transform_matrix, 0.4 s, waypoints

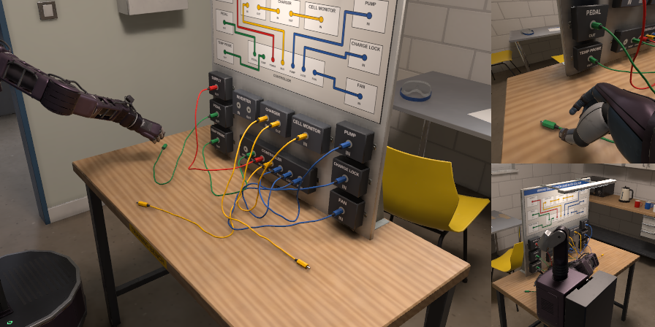R 528 -336 877, 45 48 -76, 62 -78 -13, 15, tips 13 20 105, 13 59 106, 6 36 62, -8 34 55, -18 33 50. Base. Camera -304 -1744 1568, 60 66 -45, 74 -67 0
matrix: 0.648 0.617 0.446 0.528 0.409 -0.776 0.480 -0.336 0.642 -0.128 -0.756 0.877; gripper: 0.015; thumb: 0.013 0.020 0.105; index: 0.013 0.059 0.106; middle: 0.006 0.036 0.062; ring: -0.008 0.034 0.055; little: -0.018 0.033 0.050
base: 0.000 0.000 0.000

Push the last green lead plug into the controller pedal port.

matrix: 0.634 0.614 0.470 0.537 0.425 -0.784 0.451 -0.336 0.646 -0.086 -0.759 0.852; gripper: 0.016; thumb: 0.013 0.019 0.104; index: 0.013 0.059 0.105; middle: 0.005 0.037 0.062
